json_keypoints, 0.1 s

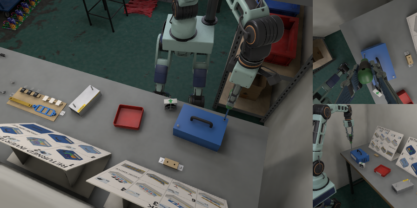R 524 224 245, 0 1 -100, 94 -34 0, 30. Base. Camera 976 63 875, -52 -14 -84, -18 98 -5
{"arm": {"points": [523.6, 223.3, 365.1, 500.4, 232.4, 245.0, 547.9, 215.4, 245.1]}, "base": [0.0, 0.0, 0.000]}

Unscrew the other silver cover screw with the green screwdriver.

{"arm": {"points": [525.1, 223.8, 362.1, 515.4, 224.0, 242.0, 535.3, 225.1, 242.1]}, "base": [-0.1, -0.2, 0.000]}
